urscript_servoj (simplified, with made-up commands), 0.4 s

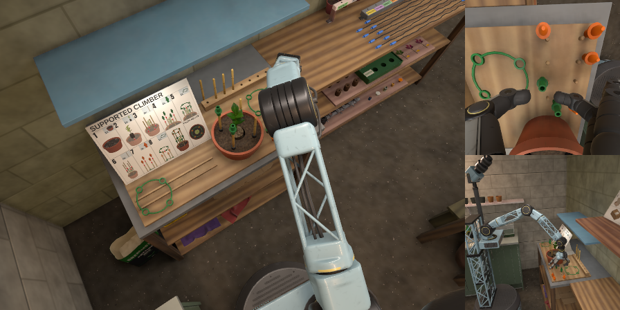R joints 9 62 -23 74 28 50 140, 817 -299 928, 0 1 -100, -100 -2 0, 40, tips 0 -33 158, 30 120 161, 0 30 161, -30 124 157. Torso joints 639. Base. Camera 209 182 2051, 40 -16 -90, -44 -90 -3
servoj([0.1484, 1.0854, -0.4059, 1.2924, 0.4937, 0.8675, 2.4400])
rq_move(189)
set_thumb([0.000, -0.033, 0.158])
set_index([0.030, 0.120, 0.161])
set_middle([0.000, 0.030, 0.161])
set_ring([-0.030, 0.124, 0.157])
set_torso([0.639])
set_base([0.000, 0.000, 0.0000])

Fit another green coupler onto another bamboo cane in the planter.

servoj([0.1503, 1.0893, -0.4058, 1.2961, 0.4990, 0.8526, 2.4421])
set_thumb([0.000, -0.032, 0.158])
set_index([0.030, 0.123, 0.158])
set_base([0.000, 0.000, -0.0001])
